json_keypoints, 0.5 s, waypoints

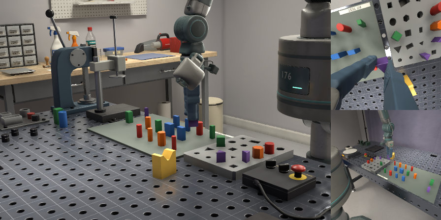R 573 46 117, 1 2 -100, 30 95 2, 24. Base. Camera 1148 1090 425, -41 -88 -24, -90 43 -4
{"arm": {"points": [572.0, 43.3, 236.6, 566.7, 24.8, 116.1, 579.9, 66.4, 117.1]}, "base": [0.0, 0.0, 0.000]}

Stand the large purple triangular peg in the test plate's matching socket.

{"arm": {"points": [551.3, 99.1, 195.0, 549.3, 92.6, 74.8, 555.3, 111.7, 75.3]}, "base": [-0.1, 0.0, 0.000]}
